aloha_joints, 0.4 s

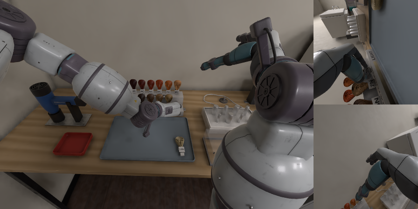R joints 62 -12 -17 139 -7 -89 60, 672 24 401, 62 68 -39, 79 -52 33, 119, tips 21 -14 152, 30 130 154, 6 130 155. L joints -41 133 37 120 -15 -52 54, 783 219 59, 81 39 -44, -44 90 -3, 9, tips 22 -37 153, 24 -76 155, 9 -55 82. Torso joints 398. Camera 226 35 539, 71 32 -63, 42 -91 0
[-0.719, 2.329, 0.643, 2.091, -0.267, -0.909, 0.946, 0.07, 0.022, -0.037, 0.153, 0.024, -0.076, 0.155, 0.009, -0.055, 0.082, 1.077, -0.209, -0.291, 2.421, -0.123, -1.549, 1.043, 1.00, 0.021, -0.014, 0.152, 0.030, 0.130, 0.154, 0.006, 0.130, 0.155, 0.398]

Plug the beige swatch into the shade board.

[-0.734, 2.331, 0.648, 2.085, -0.274, -0.918, 0.955, 0.00, 0.024, -0.047, 0.151, 0.025, -0.067, 0.152, 0.009, -0.056, 0.080, 1.077, -0.209, -0.291, 2.420, -0.123, -1.548, 1.043, 1.00, 0.021, -0.014, 0.152, 0.030, 0.130, 0.154, 0.006, 0.130, 0.155, 0.398]
